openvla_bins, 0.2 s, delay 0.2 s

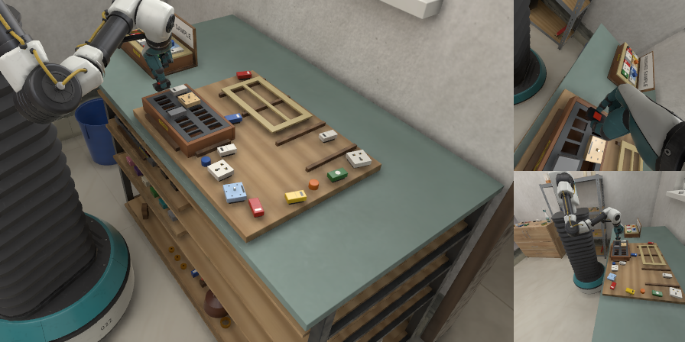R -259 -241 1187, 16 77 61, -47 -48 74, 8, tips 15 31 124, 15 63 125, 7 45 63, -10 43 56, -22 42 50. Base. Camera 743, 4 -74 -67

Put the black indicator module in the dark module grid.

126 130 129 129 124 124 0 128 128 128 128 128 128 128 128 128 128 128 128 128 128 128 128 128 128
